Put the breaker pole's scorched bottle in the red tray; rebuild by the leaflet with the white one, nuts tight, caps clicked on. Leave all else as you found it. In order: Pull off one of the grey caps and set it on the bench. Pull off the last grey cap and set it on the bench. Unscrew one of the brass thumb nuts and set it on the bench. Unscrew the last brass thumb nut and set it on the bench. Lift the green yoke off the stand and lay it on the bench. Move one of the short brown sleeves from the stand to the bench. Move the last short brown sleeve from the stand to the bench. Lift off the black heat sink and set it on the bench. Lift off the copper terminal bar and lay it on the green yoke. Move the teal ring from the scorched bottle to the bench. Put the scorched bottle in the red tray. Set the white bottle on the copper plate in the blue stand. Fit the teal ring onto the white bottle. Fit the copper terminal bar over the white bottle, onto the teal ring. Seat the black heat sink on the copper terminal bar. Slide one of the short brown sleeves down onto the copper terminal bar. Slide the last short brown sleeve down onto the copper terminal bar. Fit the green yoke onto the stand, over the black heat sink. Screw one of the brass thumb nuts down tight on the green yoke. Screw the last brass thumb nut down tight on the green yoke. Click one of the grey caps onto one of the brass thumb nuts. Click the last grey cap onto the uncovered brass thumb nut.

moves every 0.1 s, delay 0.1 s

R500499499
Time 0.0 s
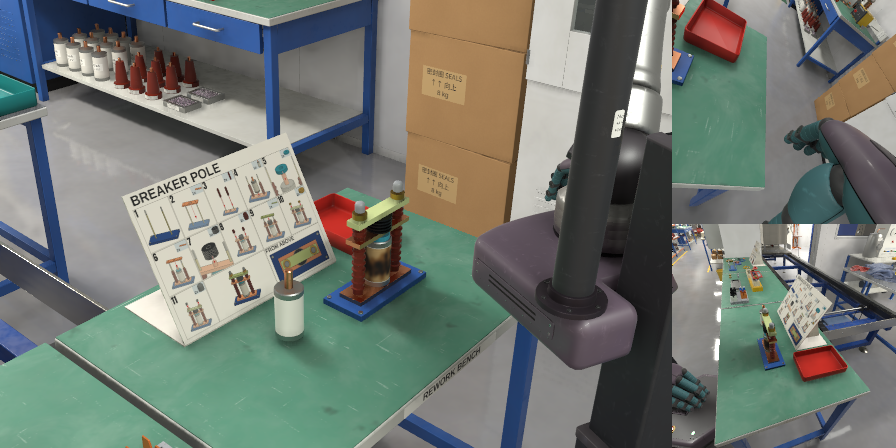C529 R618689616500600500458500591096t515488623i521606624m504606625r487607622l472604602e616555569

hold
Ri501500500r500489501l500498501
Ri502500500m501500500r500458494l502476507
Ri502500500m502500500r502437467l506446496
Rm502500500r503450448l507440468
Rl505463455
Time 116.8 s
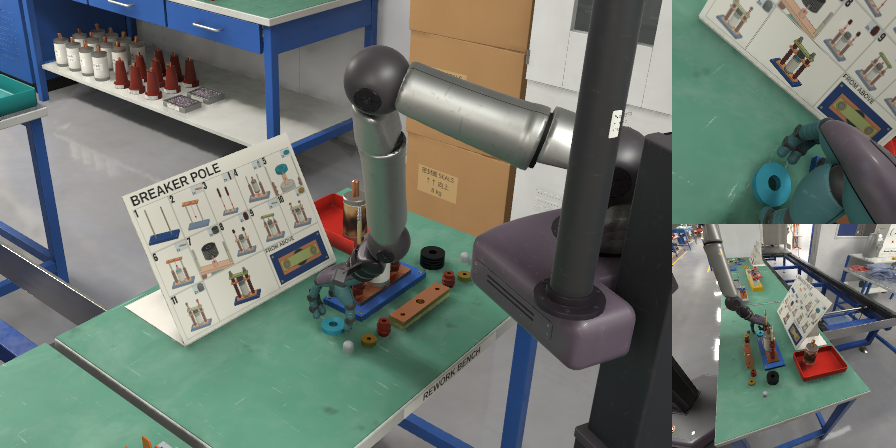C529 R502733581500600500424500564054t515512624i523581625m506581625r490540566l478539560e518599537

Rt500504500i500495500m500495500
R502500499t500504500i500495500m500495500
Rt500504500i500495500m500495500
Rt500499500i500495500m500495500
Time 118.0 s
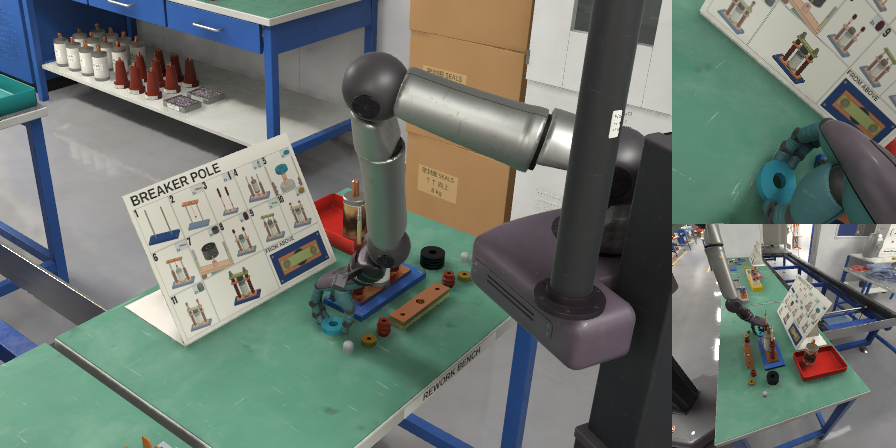C529 R502735581500600500424500565040t515519624i524573625m506573625r490540562l479539556e518600538

R502457501r500500497l500500498e512460496
R503443502t501511498i499494499m500494498l500500498e519446495
R504435504r500501498l500501498e527438496
R505432506
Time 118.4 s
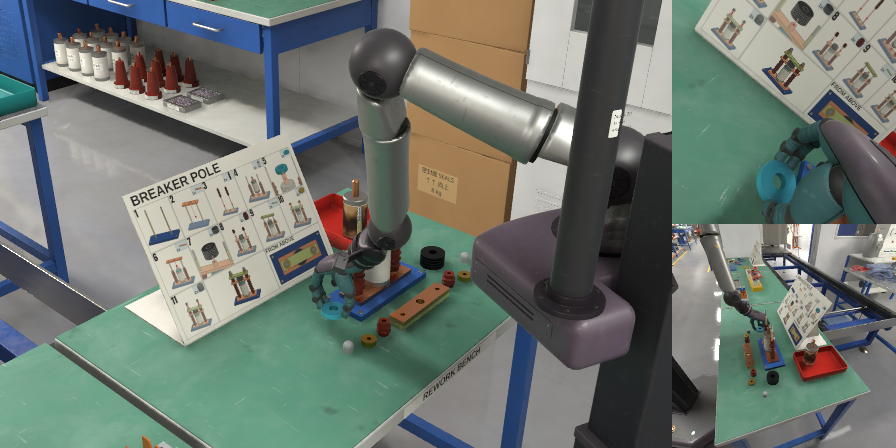C529 R502723581500600500424500565040t515519624i524573625m506573625r491540558l479539553e521589537

R507431509t501514498l500501499
R510431512t501516497i499493498m500493498r499501499l500501499
R512432516
R515434521t502517497i499492499m500492498r500501499l500501499
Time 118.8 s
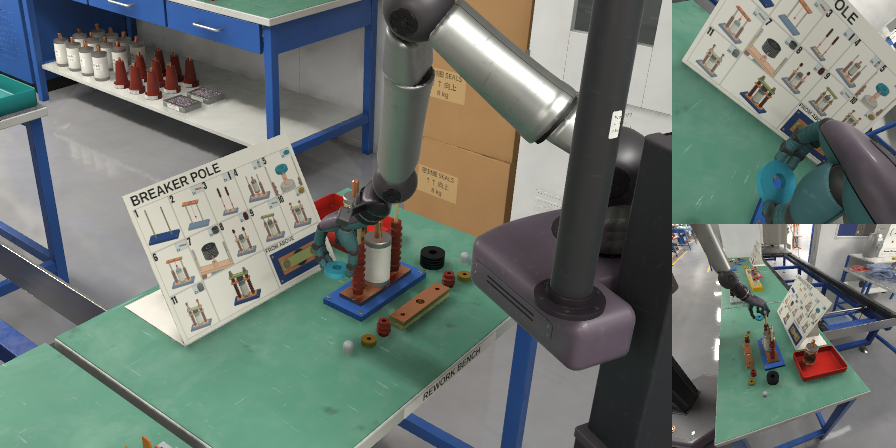C529 R504701584500600500424500565040t515518624i523573625m506573625r490541557l479541552e533568537

R519438527r500502499
R524446534
R529457542e569473536
R533473549e561487543
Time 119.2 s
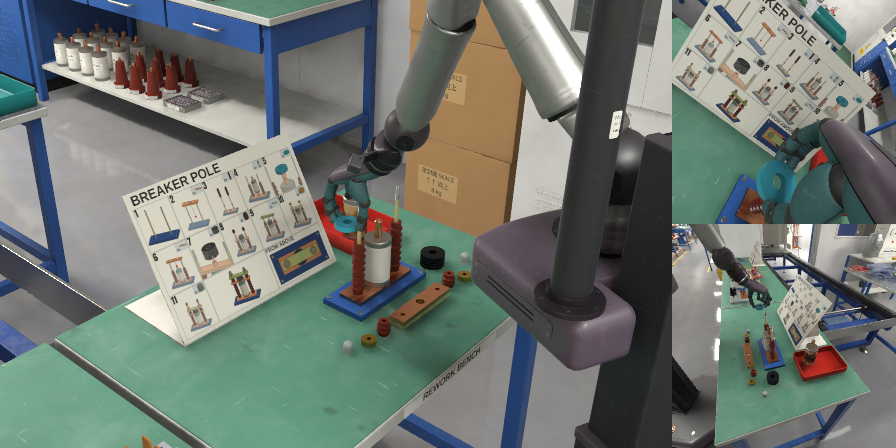C529 R510679593500600500424500564040t516519624i523573626m506573625r490543556l478542551e560549545

R535492554t501514497i500493498m500493498e549501548
R532514550t500511499i500494499m500494499e526515546
R526534540t500512498e499527540
R518542525t501513498i499494499e480530530
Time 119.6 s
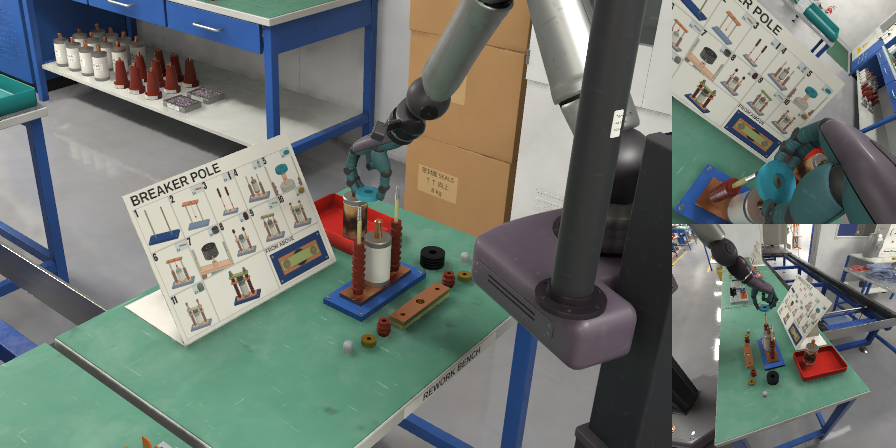C529 R519676608500600500424500565040t515518624i524573625m506573625r490543556l478542551e571550556

R510538513t501515498i499493499m500493498e473527519
R505526505t502516497m500492497
R503514501t502517497i499492499
hold
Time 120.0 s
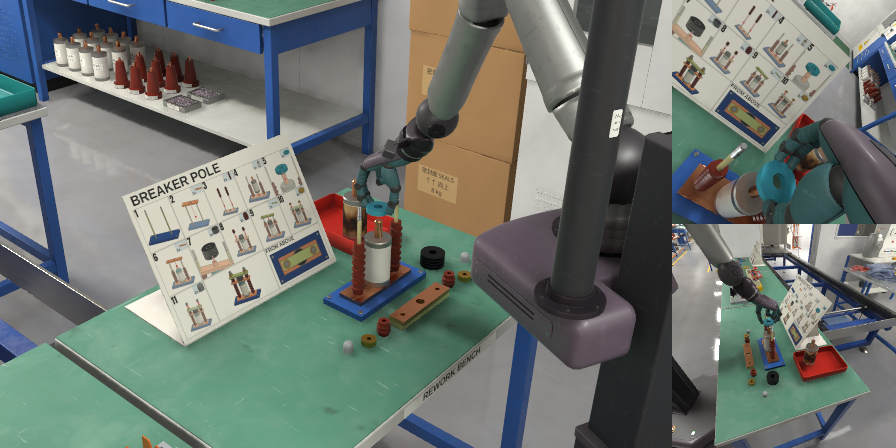C529 R524689615500600500423500564040t515518624i524573626m506573625r490543556l478542551e565558564

R502501500i499492498m500492498
hold
hold
R501502499t501512498i499495499m500494499
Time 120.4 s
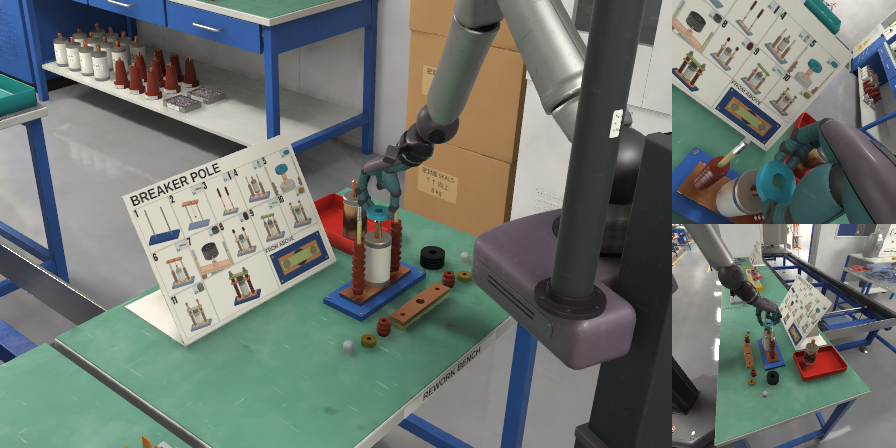C529 R524690615500600500424500564039t515518624i524573625m506573625r490543556l478542551e563559565

R501504499
R501507499
R501510499i499494499
R501514499
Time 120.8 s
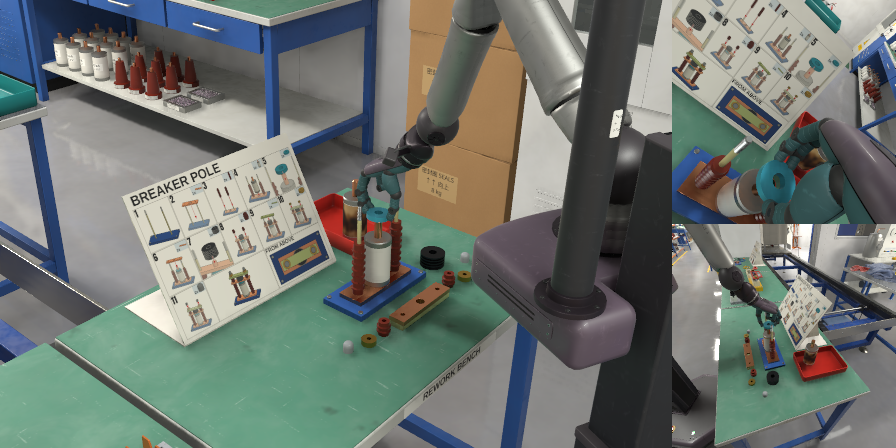C529 R524692615500600500424500565040t515518624i524573625m506573626r490543556l478542551e562560565

R501519500
R501523500
R501523500t501509499i499496500m500496499
R501518499t500503500i500499500m500499500
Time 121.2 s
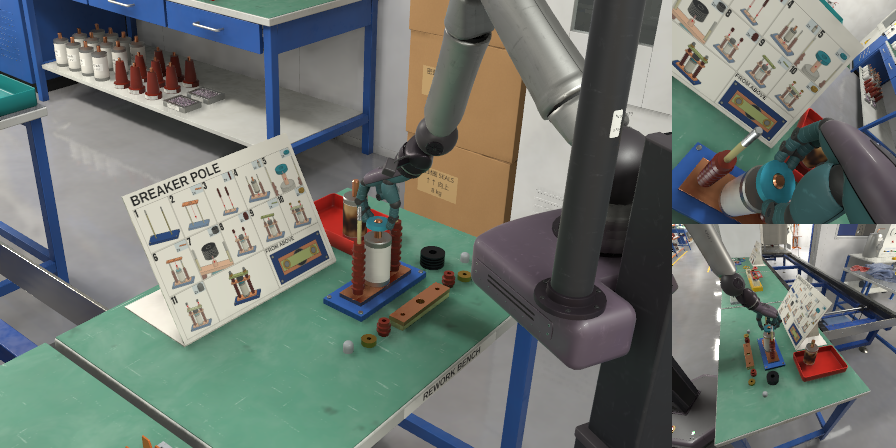C529 R524697615500600500424500564040t516518625i524573625m506573626r490543556l478542551e558565567

R502511499t500499500i500501500m500501500
R502505500t500497500i500503500m500503500
Rt500496500i500505500m500505500
Rt500490500i500511500m500512500r500498504l500499504
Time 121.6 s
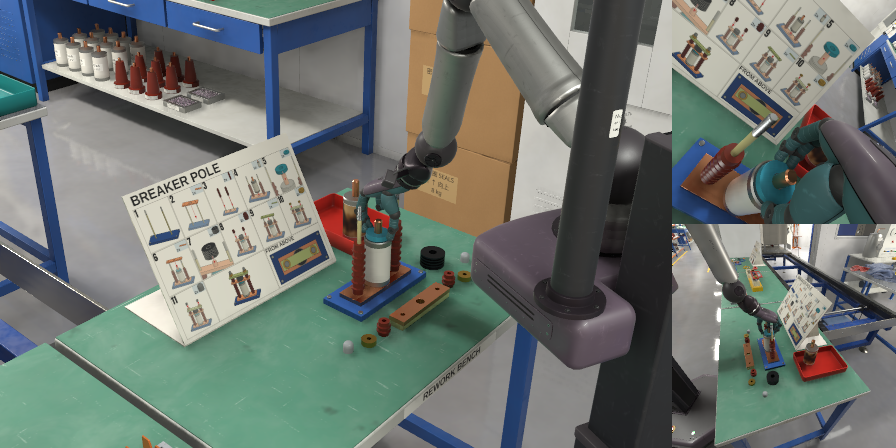C529 R524702615500600500424500565044t516516625i524575626m506575626r490543556l478542551e555569568

Rt499493500i500509500m500509500r500499504l500499503
R501499499t499496500i500505500r500498507l501498505
Rl500500503
R501495499r500500503l500500503
